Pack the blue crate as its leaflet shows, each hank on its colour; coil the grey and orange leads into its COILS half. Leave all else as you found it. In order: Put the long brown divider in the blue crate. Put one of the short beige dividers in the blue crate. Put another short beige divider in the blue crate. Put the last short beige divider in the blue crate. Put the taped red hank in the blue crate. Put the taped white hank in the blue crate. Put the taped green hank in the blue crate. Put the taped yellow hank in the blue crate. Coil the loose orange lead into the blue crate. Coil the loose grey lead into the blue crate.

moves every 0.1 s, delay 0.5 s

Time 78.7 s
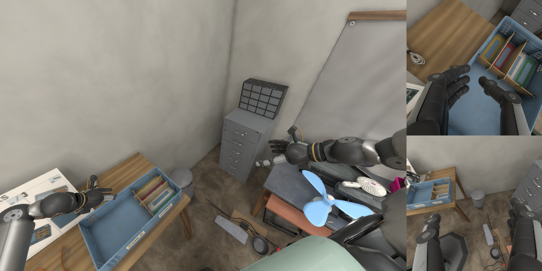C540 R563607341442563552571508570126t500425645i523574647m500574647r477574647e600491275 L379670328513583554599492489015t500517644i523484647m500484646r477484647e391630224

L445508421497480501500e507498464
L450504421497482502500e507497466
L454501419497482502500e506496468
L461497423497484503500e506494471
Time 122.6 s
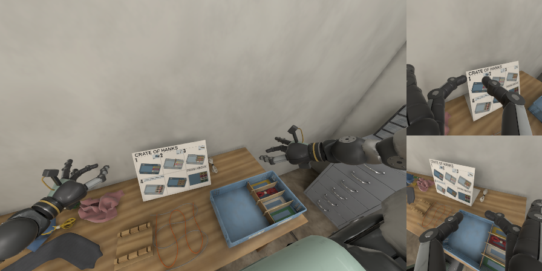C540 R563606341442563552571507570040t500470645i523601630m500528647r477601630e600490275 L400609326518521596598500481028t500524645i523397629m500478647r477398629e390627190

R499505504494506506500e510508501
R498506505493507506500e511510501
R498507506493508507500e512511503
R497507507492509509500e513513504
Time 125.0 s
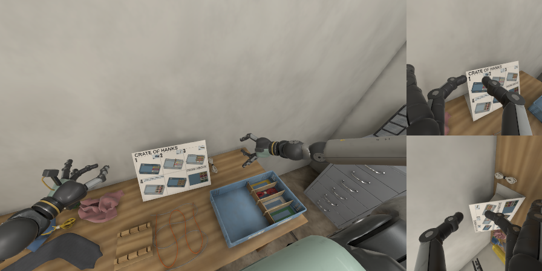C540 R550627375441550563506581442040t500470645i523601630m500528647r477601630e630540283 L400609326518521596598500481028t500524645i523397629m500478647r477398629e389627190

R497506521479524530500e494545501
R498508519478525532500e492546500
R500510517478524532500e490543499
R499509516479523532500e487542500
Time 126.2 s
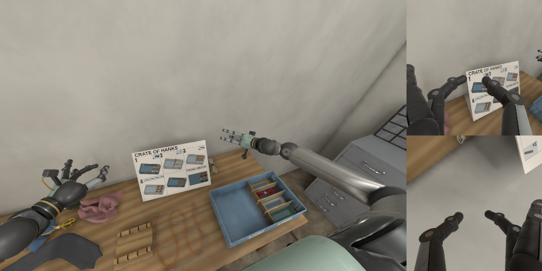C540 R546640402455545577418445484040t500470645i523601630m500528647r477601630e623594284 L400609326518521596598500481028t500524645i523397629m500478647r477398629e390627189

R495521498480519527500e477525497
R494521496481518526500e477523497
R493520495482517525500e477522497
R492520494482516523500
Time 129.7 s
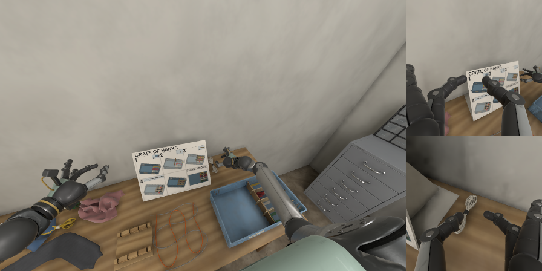C540 R525685399453562563572486568034t500472645i523601631m500523646r477601631e577637279 L400608326518521596598500481028t500524645i523397629m500478647r477398629e390627190

R500515498
R501508499
hold
R501502499499500499500
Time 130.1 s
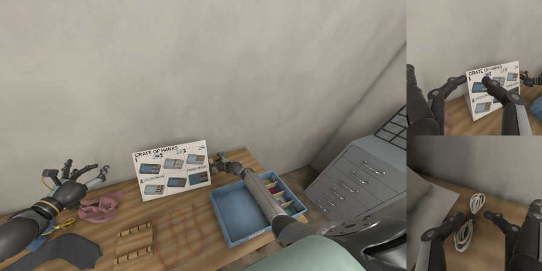C540 R518699402456562565575486565035t500473645i523601631m500526647r477601631e569638282 L401609326518521596598500481028t500524645i523397629m500478647r477398629e390626189

hold
Rt500499501
R502502499t500500501i500502498m500498500r500502498
Rt500504501m500495500
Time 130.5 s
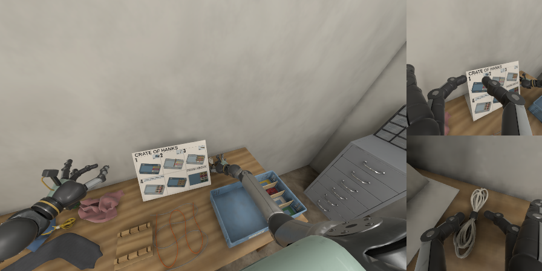C540 R517704402455561565575486565036t500473644i523601631m500526647r477601631e567638284 L401608326518521596598500481028t500524645i523397629m500478647r477398629e390626190

Rm500495500
Rt500505500m500494500
Rt500506500m500494500
Rt500506500m500495500
Rt500506500m500494500
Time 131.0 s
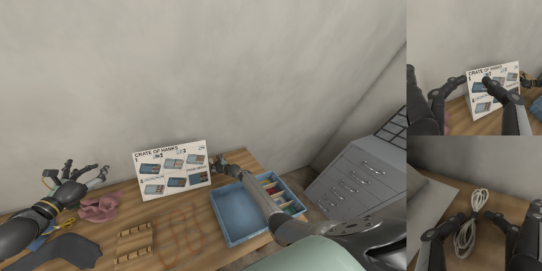C540 R517704402455562565575486565035t500473645i523601631m500526647r477601631e567638285 L400609326518521596598500481028t500524645i523397629m500478647r477398629e390627190

Rt500506500m500494500
Rt500506500m500494500
Rt500506500m500494500
Rt500502499m500498499
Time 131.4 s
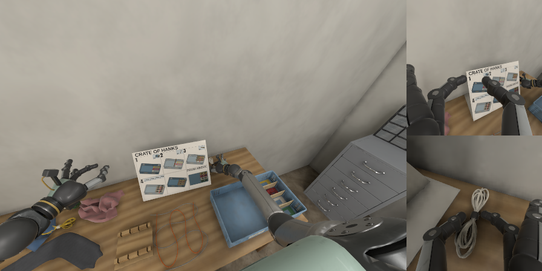C540 R517704402455562565575486565026t500476645i523600631m500519647r477600631e567638285 L401609326518521596598500481028t500524645i523397629m500478647r477398629e390627190

Rt500506497i500502499m500492496r500502499
Rt500510496i500498501m500485493r500498501
Rt500513495i500495504m500481491r500495504
Ri500494505r500494505
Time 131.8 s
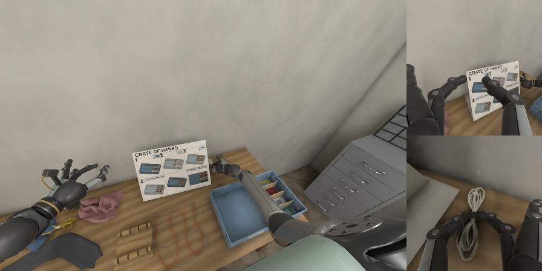C540 R517704402455562565575486565015t500481646i523600631m500514647r477600631e567638285 L401608326518521596598500481028t500524645i523397629m500478647r477398629e390627190

Ri500494505r500494505
R503499499t500512495i500493505r500493505
R507485501i500493505r500493505
R512470502t500510496i500493504m500485493r500493504
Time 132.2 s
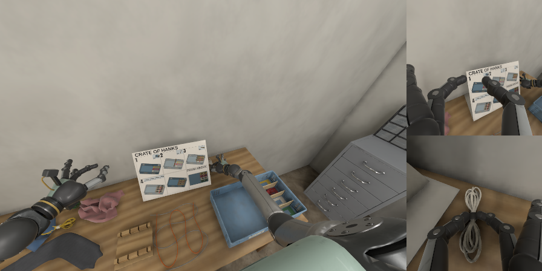C540 R517704402456562565575486565010t500483645i523600631m500511646r477600631e567638284 L401609326518521596598500481028t500524645i523397629m500478647r477398629e390627190

R515463500t500509497i500494504m500487494r500494504
R518464494t500505498m500492497
R524464487i500496502m500491497r500496502
R530466478t500506498i500499500r500499500
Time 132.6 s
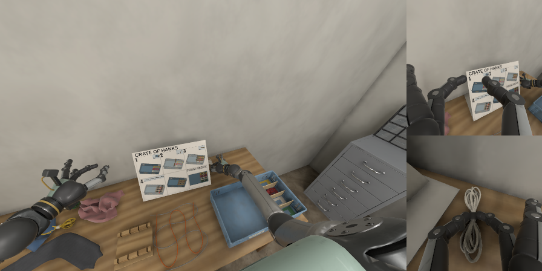C540 R517704402456562565575486565009t500484645i523593637m500510646r477593637e567638284 L401608326518521596598500481028t500524645i523397629m500478647r477398629e390626190

R532469472t500507497m500489495e530497475
R529471467500498501500t500508497i500498501m500487494r500498501
R523476463499493501500t500510496i500496502m500485493r500496502
R518481459497486501500t500511496m500483492
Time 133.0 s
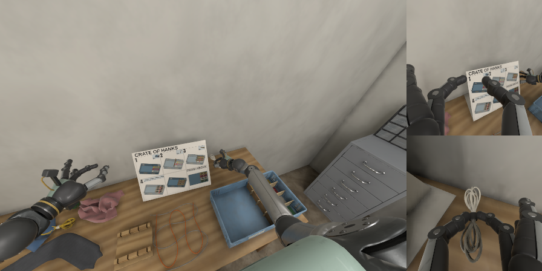C540 R523690402456562565575486564009t500484645i523586642m500511646r477586642e573637281 L401608326518521596598500481028t500524645i523397629m500478647r477398629e390626189

R511486457496479502500t500512495i500497501m500482491r500497501
R507490455495475503500i500498501r500498501
R508492453494473503500i500498501r500497501
R512494454494473502500i500498501e541466512
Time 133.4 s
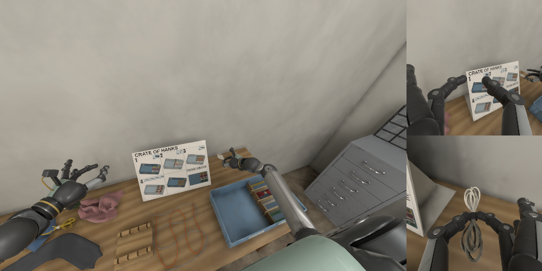C540 R536677390456562564575486565009t500484644i523584642m500511646r477584642e585637270 L400609326518521596598500481028t500524645i523397629m500478647r477398629e390627189

R521494457495473498500e551451515
R529496462497475494500e549443516
R535497469500479488500e542440514
R539497474503482482500e534444510
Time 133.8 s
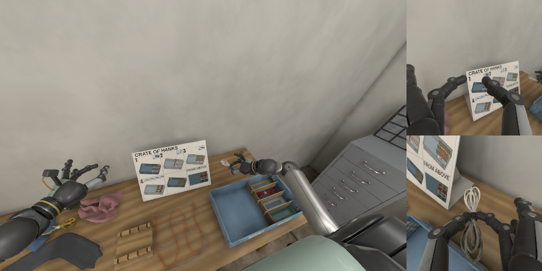C540 R541671372439564547555491583008t500484644i523580644m500510646r477580644e598631266 L400609326518521596598500481028t500524645i523397629m500478647r477398629e390627190

R543497478504482480500t500510496m500485493e528444508
R549498479505482480500t500506498i500499500m500490496e522448506
R552498481505482480500t500507498m500488495
R554499481505483479500t500506498m500490496
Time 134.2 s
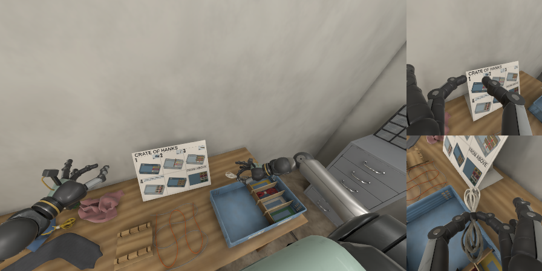C540 R549668353429568517520496598008t500484644i523578645m500510646r477577645e617612270 L400608326518521596598500481028t500524645i523397629m500478647r477398629e389627190

R556499482506483479500t500508497m500488495
R552499483505484480500t500509497i500501500m500486494
R532499489503490487500t500510496m500484493
R512499495501496495500t500511496m500482492
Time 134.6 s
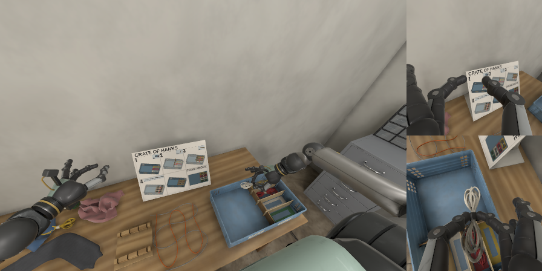C540 R569668343448585505490488599009t500484644i523578645m500511646r477577645e630588272 L400609326518521596598500481028t500524645i523397629m500478647r477398629e390627190

Rt500510496m500484493
Rt500506498i500499500m500491496
Rt500505498i500500499m500493497r500501500
Ri500501499r500502499
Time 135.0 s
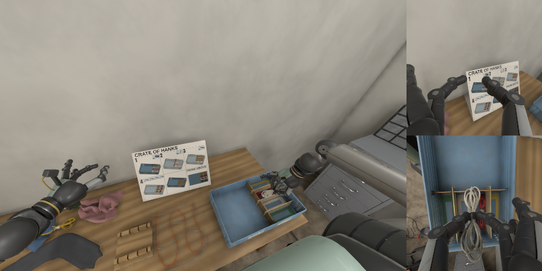C540 R593668335475597502463488592009t500484645i523577645m500511646r477577645e633582267 L400609326518521596598500481028t500524645i523397629m500478647r477398629e389627190

R499499498i500503499m500492497
Rr500502499
hold
hold
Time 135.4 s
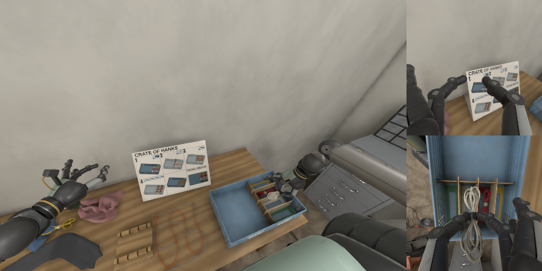C540 R596668334479598502459489590009t500484645i523578645m500510646r477577645e634581266 L400609326518521596598500481028t500524645i523397629m500478647r477398629e389627190

R503509497502504501500e501503491
R507519496504508502500e501509481
R507522496503506501500t500506498m500490496
R503522498502503500500t500505498m500491496
R501522499501501500500
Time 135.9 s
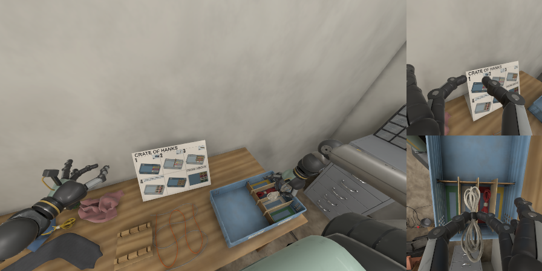C540 R596668334479598502459489590010t500484645i523580644m500511646r477580644e634582266 L400609326518521596598500481028t500524645i523397629m500478647r477398629e389627190

R500522499t500506498i500499500m500489496r500499500
R499520499t500508497m500488495
R499517499t500509497i500499500m500486494r500499501
R500515499t500511496i500499500m500484493r500499501
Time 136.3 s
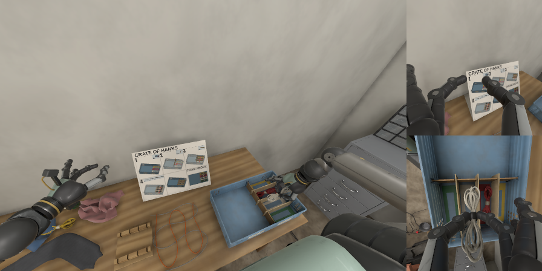C540 R598675333477597507466485593010t500484645i523580644m500511646r477580644e634584262 L400608326518521596598500481028t500524645i523397629m500478647r477398629e389627190

R501513498t500509497i500499501m500486494
R500508498t500505498m500492497
hold
Ri500501499r500501499
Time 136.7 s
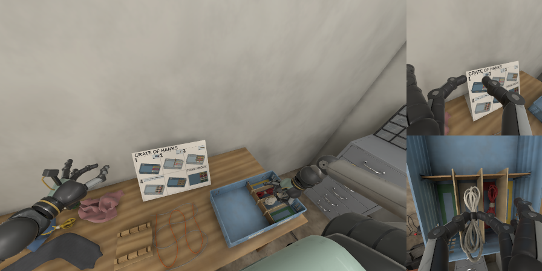C540 R598685333478597507466485593009t500484645i523579644m500511646r477579644e633586263 L400609326518521596598500481028t500524645i523397629m500478647r477398629e389627190

hold
Rt500504499i500501499m500494498
Rt500501499i500500501m500498499r500500501
Rt500499500i500499501m500501500r500499501
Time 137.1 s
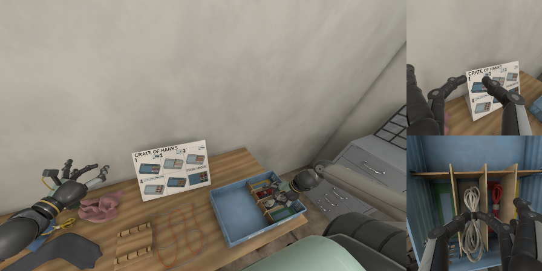C540 R598691333477597508466485593009t500484645i523578645m500511646r477578645e632588264 L400608326518521596598500481028t500524645i523397629m500478647r477398629e389627190

hold
Rt500499500m500501500
Rt500499500
Rt500497500m500503500
Rt500493500i500508496m500508500r500508496
Ri500514492m500509500r500514492
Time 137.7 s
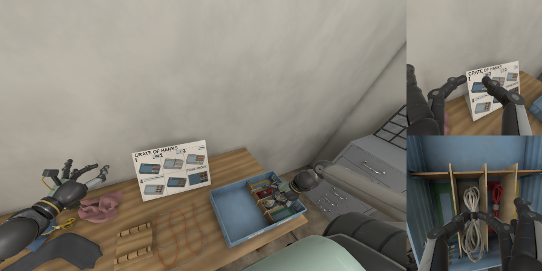C540 R598691333477597508466485593011t500483645i523579645m500512647r477579645e632588264 L400608326518521596598500481028t500524645i523397629m500478647r477398629e389627190

Rt500496500i500517489r500517489
Rt500499500i500513491r500516489
Ri500511492r500512491
R500497499i500508494
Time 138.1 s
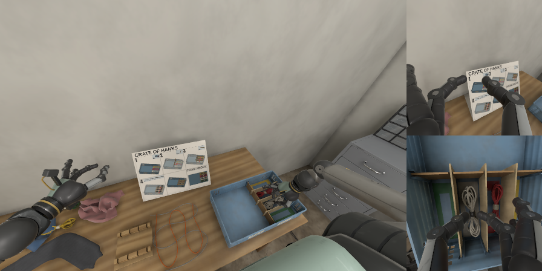C540 R598691333477597508466485593014t500481645i523578645m500513647r477578645e632588264 L400608326518521596598500481028t500524645i523397629m500478647r477398629e389627190

R500491499r500504497
R499483499i500503497
R499478498
R499473498
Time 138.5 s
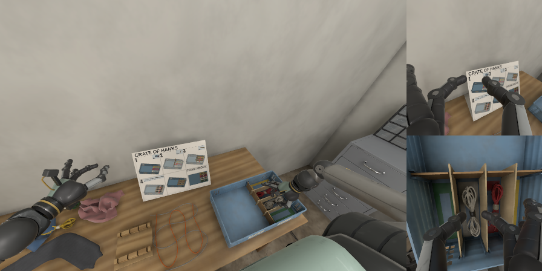C540 R598691333477597508466485593028t500476645i523594636m500522647r477594636e632588264 L400609326518521596598500481028t500524645i523397629m500478647r477398629e389627190

R499464498
R499454499i500501500
R500447499e504489496
R500448498e505482500
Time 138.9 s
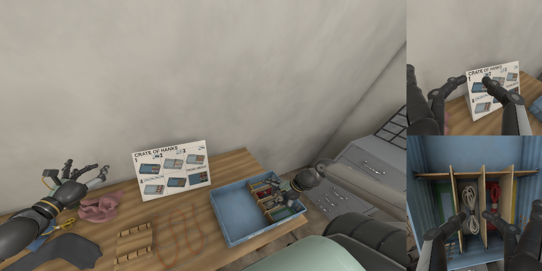C540 R598687333478597508467485593028t500476645i523601630m500522647r477602629e633587263 L400608326518521596598500481028t500524645i523397629m500478647r477398629e389627190

R499468498e504484502
Re501493503
hold
hold
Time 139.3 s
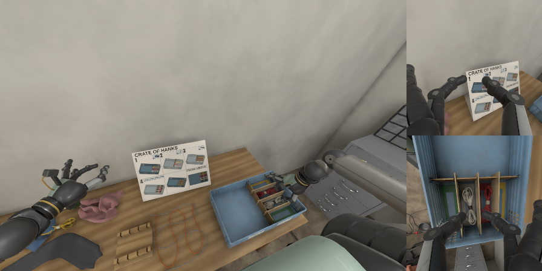C540 R598672333478597508467484593028t500476645i523603629m500522647r477602629e634584260 L400608326518521596598500481028t500524645i523397629m500478647r477398629e389627190

hold
hold
B500502500
B501507500
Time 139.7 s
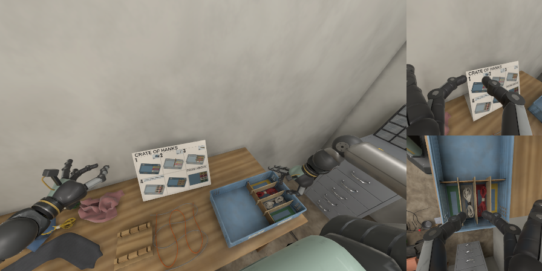C540 R599658333478597508467485593028t500476645i523603629m500522647r477602629e635580259 L400609326518521596598500481028t500524645i523397629m500478647r477398629e390627190

B502515500
B502523500
R496497498 B503531501
B504538501
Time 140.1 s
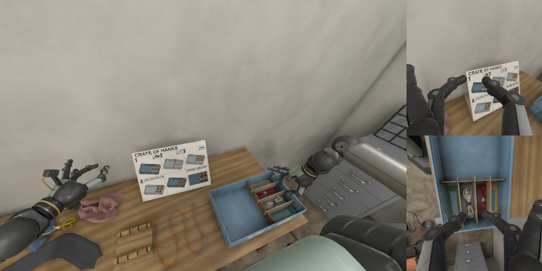C540 R598658333478597508467485593028t500476645i523603629m500522647r477602629e635580259 L400609326518521596598500481028t500524645i523397629m500478647r477398629e390627190

B505545501
B505550500
B506556501
B507560501
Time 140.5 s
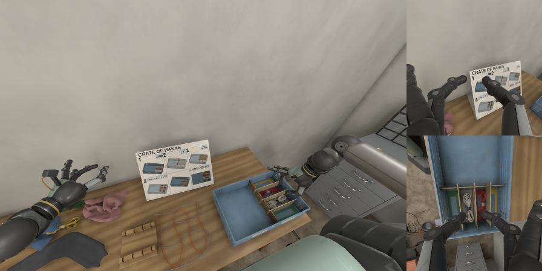C540 R598659333477597508467485593028t500476645i523603629m500522647r477602629e635580259 L399609326518521596598501481028t500524645i523397629m500478647r477398629e390627189

B507563501
B507567500
B507568501
B508571501
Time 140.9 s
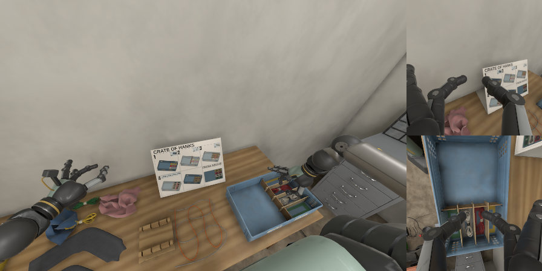C540 R598658333477597508467485593028t500476645i523603629m500522647r477602629e638580260 L400609326518521596598501481028t500524645i523397629m500478647r477398629e392627190

B508571501
B508571501
B507568501
B507565501
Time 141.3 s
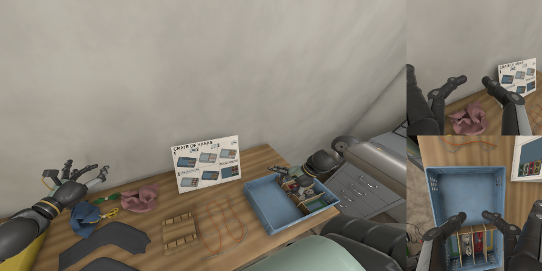C540 R598658333478597508467485593028t500476645i523603629m500522647r477602629e639580260 L400609326518521596598500481028t500524645i523397629m500478647r477398629e393627190

B507563501
B506559501
B506554500
B505548500
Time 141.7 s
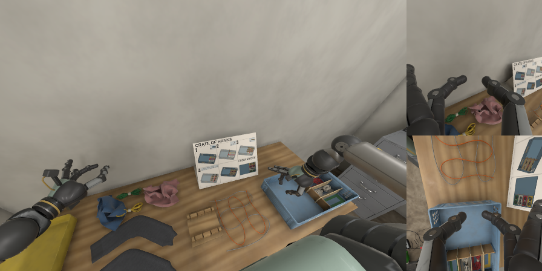C540 R599658333478597508467485593028t500476645i523603629m500522647r477602629e639580260 L400609326518521596598500481028t500524645i523397629m500478647r477398629e394627191

B505542501
B504536501
B503528500
B502520500
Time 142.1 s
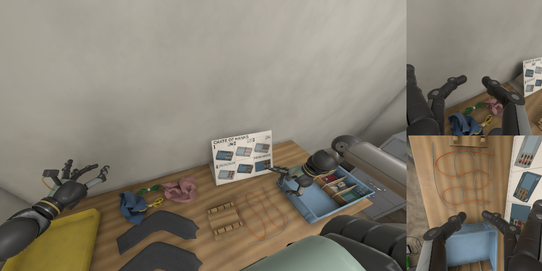C540 R599658333478597508467485593028t500476645i523603629m500522647r477602629e639580260 L401609326518521596598500481028t500524645i523397629m500478647r477398629e393627190

B501512500
B500506500
hold
hold
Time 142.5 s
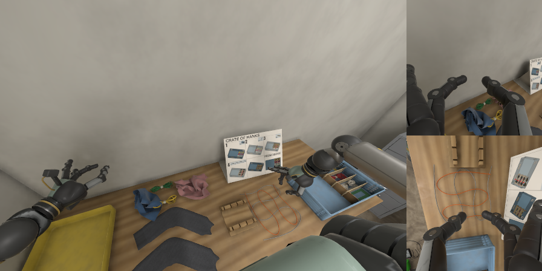C540 R599658333478597508467485593028t500476645i523603629m500522647r477602629e638580260 L401609326518521596598500481028t500524645i523397629m500478647r477398629e392627190

hold
hold
hold
hold
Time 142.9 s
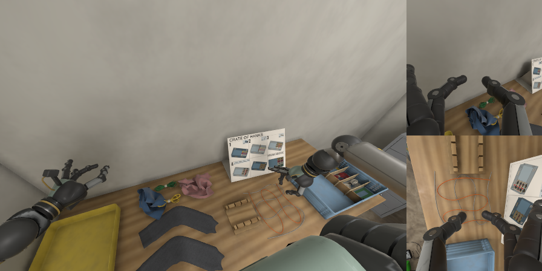C540 R599658333478597508467485593028t500476645i523603629m500522647r477602629e636580260 L401609326518521596598500481028t500524645i523397629m500478647r477398629e390627190

hold
hold
hold
R498498500500501501500
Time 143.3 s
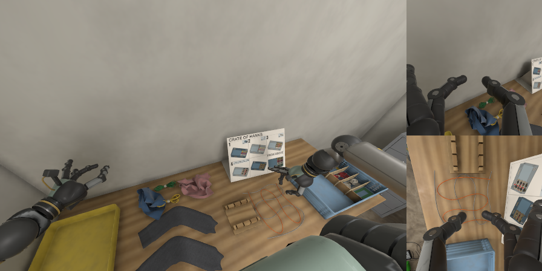C540 R598658333478597508467485593028t500476645i523603629m500522647r477602629e635580259 L400609326518521596598500481028t500524645i523397629m500478647r477398629e389627190

R495497504501504502500
R491495509502507505500
R486492515503510508500e497510502
R482489520503513510500e496513503
R478486524503516513500e494517505
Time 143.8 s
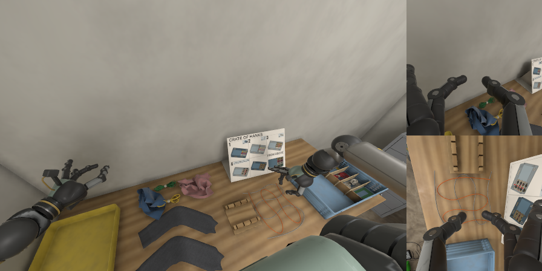C540 R598658333478597508467485593028t500476645i523603629m500522647r477602629e635580259 L400609326518521596598500481028t500524645i523397629m500478647r477398629e389627190

R474482527502517515500e493518506
R470478531502518517500e492519508
R468474533502518520500e491520509
R467471533501517521500e490520510
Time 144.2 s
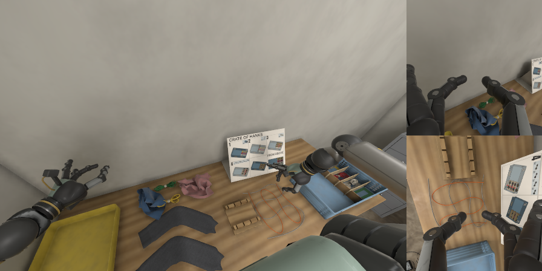C540 R595657338472595513477481595028t500476645i523603629m500522647r477602629e635582260 L400609326518521596598500481028t500524645i523397629m500478647r477398629e390627190

R467467532500516522500e489519512
R468465530500514522500e488519513
R470464527499512521500e488517514
R472465523498510519500
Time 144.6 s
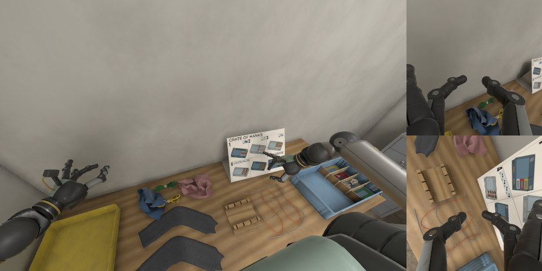C540 R583649351457587525507476597028t500476645i523603629m500522647r477602629e632589263 L400609326518521596598500481028t500524645i523397629m500478647r477398629e390627190

R476469519498507517500
R481473515499505514500
R486479510499504511500
R490486505500503507500
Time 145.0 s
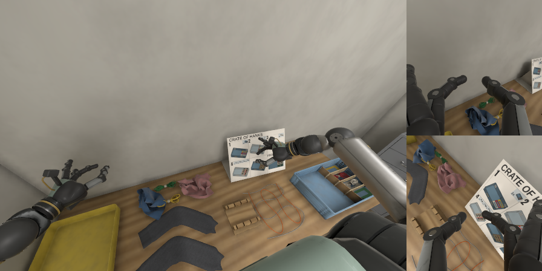C540 R569636365440570538536483591028t500476645i523603629m500522647r477602629e627597268 L400609326518521596598500481028t500524645i523397629m500478647r477398629e390627190

R495492502
R499497500500500501500
R500499499
hold
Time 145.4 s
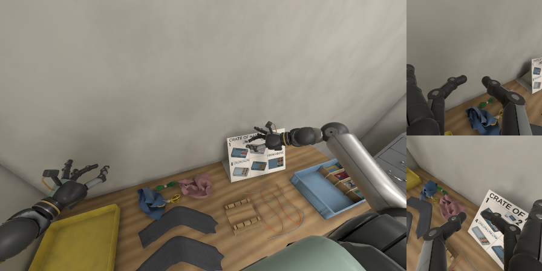C540 R558622375429555544550496587028t500476645i523603629m500522647r477602629e624601274 L400609326518521596598500481028t500524645i523397629m500478647r477398629e390627189

hold
R476508486498500496500t500497500m500503500
R451518474496500492500t500493500m500507500
R436526471495500491500t500490500m500510500
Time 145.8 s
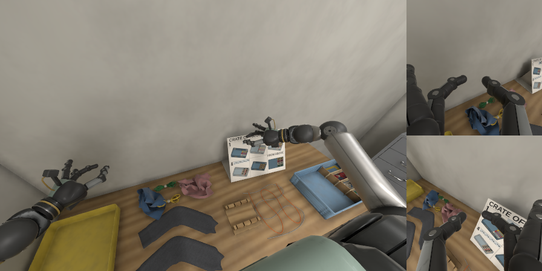C540 R556619377426550545552500585028t500476645i523603629m500522647r477602629e622602276 L400609326518521596598500481028t500524645i523397629m500478647r477398629e390627190

R431530474495500491500t500490500m500509500
R440529481498500494500
R453525487501500497500
R458524490502500499500
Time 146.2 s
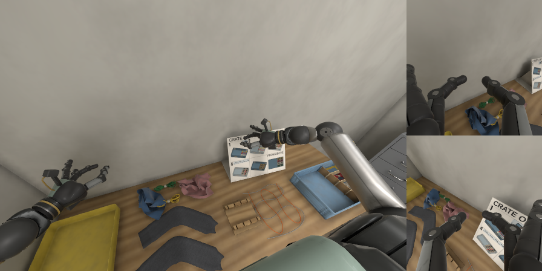C540 R548621374428554544552500585031t500475645i523603629m500523647r477602629e621603275 L400609326518521596598501481028t500524645i523397629m500478647r477398629e389627189

R458525491502500499500
R456526492502500499500
R454527494502501499500
R453530495502501499500
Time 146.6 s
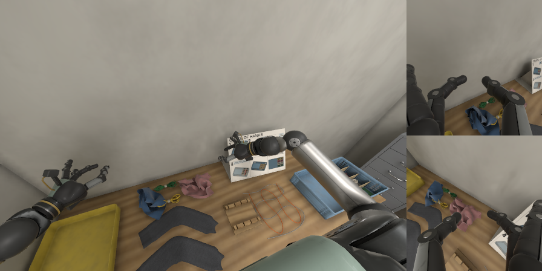C540 R523634365435564541552499585050t500466645i523603629m500533647r477602629e616609281 L401609326518521596598500481028t500524645i523397629m500478647r477398629e390627189

R451532495503500500500
R451532495503500500500
R450533495502501499500
R450532496503501499500
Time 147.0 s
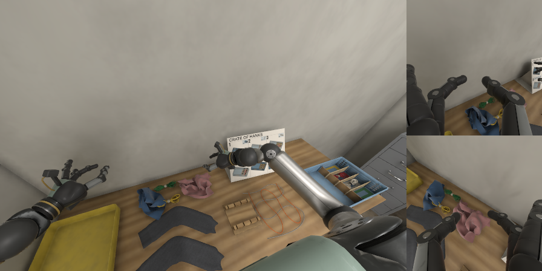C540 R503645362436564542552495585051t500464645i523603629m500533647r477602629e604619284 L400609326518521596598500481028t500524645i523397629m500478647r477398629e390627190

R449534496503500499500
R451534497
R449534497502501499500e460508503
R450534497503501499500e460505505
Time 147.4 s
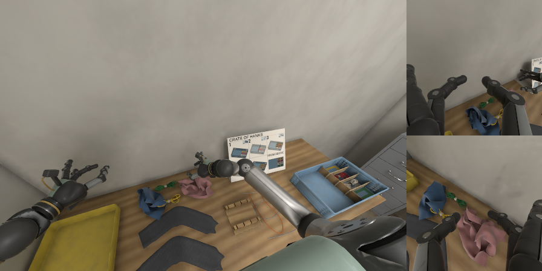C540 R481660360437563544552492585051t500464645i523603629m500533647r477602629e588631282 L401609326518521596598500481028t500524645i523397629m500478647r477398629e390627189

R454531497503501500500e460503505
R472519498502500500500
R492506499
hold
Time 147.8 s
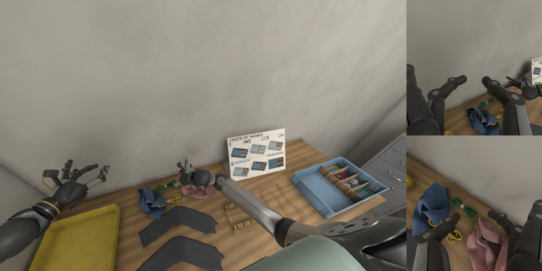C540 R459674359437563546551489585051t500464645i523603629m500533647r477602629e570638280 L401609326518521596598500481028t500524645i523397629m500478647r477398629e390627189

hold
hold
hold
R501500501
